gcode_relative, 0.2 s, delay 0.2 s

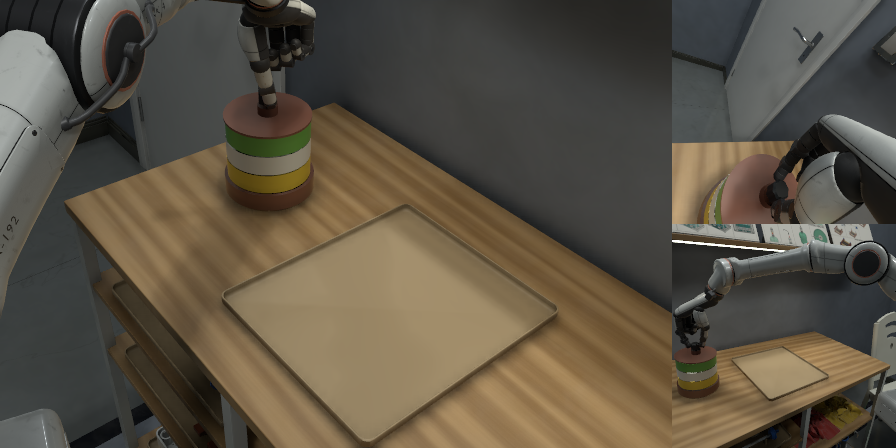R 592 673 936, 3 -1 -100, 46 89 1, 12, tips 12 41 177, 28 86 179, 8 63 108, -14 58 96, -31 57 87. Camera 225 -346 1499, 35 71 -61, 91 -42 3

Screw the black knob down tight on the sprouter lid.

G91 G1 X0.0 Y0.0 Z0.0 A0.0 B0.0 C0.0 S16.5
M100 (thumb) -1.5 -8.2 1.2
M100 (index) -2.2 7.4 1.0
